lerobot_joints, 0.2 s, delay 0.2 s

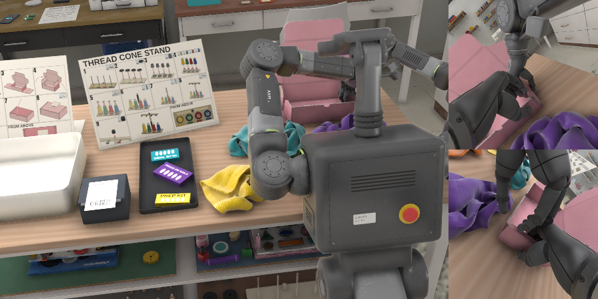R joints 111 35 -87 63 125 -79 -65, 628 -157 22, 0 2 -100, -3 100 2, 6, tips 15 37 123, 21 59 125, 4 58 124, -13 60 121, -27 61 109. L joints 137 -1 -106 93 66 -65 92, 562 -145 83, 23 -7 -97, -94 23 -24, 31, tips 15 -24 124, 21 -70 126, 4 -70 125, -12 -70 122, -28 -73 109. Torso joints 103. Base. Camera -812 390 856, 83 -5 -56, -10 -99 -5
{"right_j1.pos": 110.9, "right_j2.pos": 34.7, "right_j3.pos": -87.0, "right_j4.pos": 63.4, "right_j5.pos": 124.8, "right_j6.pos": -78.5, "right_j7.pos": -64.8, "right_grip.pos": 6, "right_thumb_x.pos": 15.0, "right_thumb_y.pos": 37.1, "right_thumb_z.pos": 123.3, "right_index_x.pos": 20.9, "right_index_y.pos": 58.5, "right_index_z.pos": 125.1, "right_middle_x.pos": 3.6, "right_middle_y.pos": 57.5, "right_middle_z.pos": 124.4, "right_ring_x.pos": -12.7, "right_ring_y.pos": 60.5, "right_ring_z.pos": 120.9, "right_little_x.pos": -27.2, "right_little_y.pos": 61.2, "right_little_z.pos": 108.8, "left_j1.pos": 136.9, "left_j2.pos": -0.9, "left_j3.pos": -106.4, "left_j4.pos": 93.0, "left_j5.pos": 66.1, "left_j6.pos": -64.9, "left_j7.pos": 91.9, "left_grip.pos": 33, "left_thumb_x.pos": 14.7, "left_thumb_y.pos": -23.5, "left_thumb_z.pos": 124.4, "left_index_x.pos": 21.0, "left_index_y.pos": -69.7, "left_index_z.pos": 125.9, "left_middle_x.pos": 3.9, "left_middle_y.pos": -70.0, "left_middle_z.pos": 125.2, "left_ring_x.pos": -12.0, "left_ring_y.pos": -70.3, "left_ring_z.pos": 121.5, "left_little_x.pos": -27.9, "left_little_y.pos": -72.7, "left_little_z.pos": 109.2, "t1.pos": 103.5, "forward.pos": 0.0, "left.pos": 0.0, "turn_left.pos": 0.0}

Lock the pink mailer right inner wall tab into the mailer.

{"right_j1.pos": 111.2, "right_j2.pos": 34.9, "right_j3.pos": -86.9, "right_j4.pos": 64.0, "right_j5.pos": 124.7, "right_j6.pos": -78.5, "right_j7.pos": -64.4, "right_grip.pos": 0, "right_thumb_x.pos": 15.1, "right_thumb_y.pos": 41.3, "right_thumb_z.pos": 122.1, "right_index_x.pos": 20.7, "right_index_y.pos": 56.6, "right_index_z.pos": 125.1, "right_middle_x.pos": 3.9, "right_middle_y.pos": 53.5, "right_middle_z.pos": 122.9, "right_ring_x.pos": -12.7, "right_ring_y.pos": 60.7, "right_ring_z.pos": 121.0, "right_little_x.pos": -27.2, "right_little_y.pos": 61.3, "right_little_z.pos": 108.8, "left_j1.pos": 137.1, "left_j2.pos": -0.8, "left_j3.pos": -106.1, "left_j4.pos": 93.3, "left_j5.pos": 66.0, "left_j6.pos": -65.4, "left_j7.pos": 91.9, "left_grip.pos": 35, "left_thumb_x.pos": 14.4, "left_thumb_y.pos": -23.3, "left_thumb_z.pos": 124.4, "left_index_x.pos": 21.7, "left_index_y.pos": -70.9, "left_index_z.pos": 126.8, "left_middle_x.pos": 4.0, "left_middle_y.pos": -72.4, "left_middle_z.pos": 125.9, "left_ring_x.pos": -12.1, "left_ring_y.pos": -70.2, "left_ring_z.pos": 121.6, "left_little_x.pos": -27.8, "left_little_y.pos": -73.2, "left_little_z.pos": 109.3, "t1.pos": 102.4, "forward.pos": -0.1, "left.pos": 0.1, "turn_left.pos": 0.0}
